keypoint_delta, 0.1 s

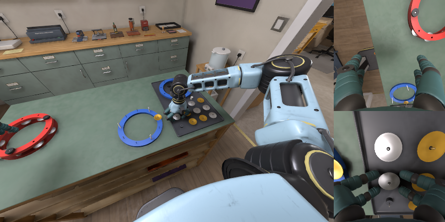R 55 495 377, 0 100 0, 93 0 36, 35, tips 19 -25 110, 19 26 110, -19 26 110, -19 -26 110. L -477 298 114, 0 100 0, -24 0 97, 112, tips 19 66 131, 19 -66 131, -19 -66 131, -19 66 131. Base. Head -26 49. Camera 496, 0 76 65, 100 0 0

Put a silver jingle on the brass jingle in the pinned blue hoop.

R500503499505500502496500499t500500500i500500500m500500500r500500500 L500500500 B500500500
